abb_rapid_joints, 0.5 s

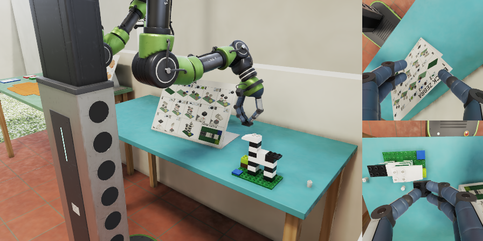R joints 6 -15 112 -37 -89 -102, 367 -311 213, 0 4 -100, -8 100 4, 8, tips 0 -11 146, 12 14 147, -12 14 147. L joints 1 -3 135 -23 -98 -153, 433 269 410, 0 0 -100, 79 61 0, 50, tips 0 34 145, 12 -33 146, -12 -33 146. Torso joints 826. Base. Camera -518 -814 581, 68 64 -35, 68 -73 -2
T_ROB_R: MoveAbsJ [5.8,-15.5,112.1,-37.1,-88.5,-102.0], vmax, fine, tool0;
T_ROB_R: g_MoveTo 7.7;
T_ROB_R: Set_thumb [0.0,-10.8,146.1];
T_ROB_R: Set_index [11.5,14.4,146.9];
T_ROB_R: Set_middle [-11.5,13.6,147.5];
T_ROB_L: MoveAbsJ [1.0,-3.1,135.4,-22.7,-97.9,-153.5], vmax, fine, tool0;
T_ROB_L: g_MoveTo 49.8;
T_ROB_L: Set_thumb [0.0,33.9,145.4];
T_ROB_L: Set_index [11.5,-33.0,146.3];
T_ROB_L: Set_middle [-11.5,-33.0,146.2];
Set_torso [826.3];
Set_base [0.0,0.0,0.0];

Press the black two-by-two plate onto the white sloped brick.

T_ROB_R: MoveAbsJ [15.4,-16.2,113.1,-36.2,-84.9,-107.7], vmax, fine, tool0;
T_ROB_R: g_MoveTo 0.0;
T_ROB_R: Set_thumb [0.0,7.0,137.5];
T_ROB_R: Set_index [11.5,2.3,141.9];
T_ROB_R: Set_middle [-11.5,-0.4,142.0];
T_ROB_L: MoveAbsJ [1.0,-3.0,135.4,-22.7,-97.9,-153.5], vmax, fine, tool0;
T_ROB_L: g_MoveTo 49.7;
T_ROB_L: Set_thumb [0.0,33.9,145.5];
T_ROB_L: Set_index [11.5,-33.2,146.3];
T_ROB_L: Set_middle [-11.5,-33.2,146.2];
Set_base [-0.2,0.0,0.0];
